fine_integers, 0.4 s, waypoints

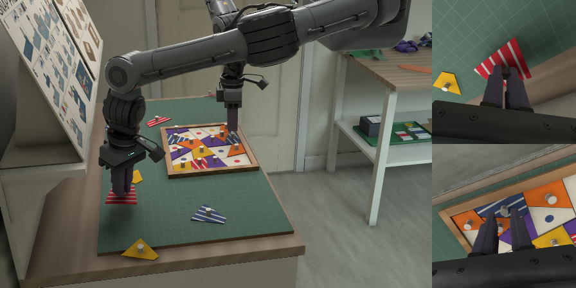R 308 -33 913, -1 -1 -100, 16 99 -1, 22. L 629 276 920, 13 -13 -98, 74 67 1, 11. Base. Camera 574 1246 1499, -15 -88 -44, -99 17 -1
30787,-3331,91342,-2482,-31249,196,2162,62889,27613,91982,12072,27145,-1008,1059,0,0,0

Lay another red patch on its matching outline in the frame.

31795,-4265,91880,-3774,-31109,183,2962,61023,26843,92902,19590,22738,-1695,50,1,-2,0
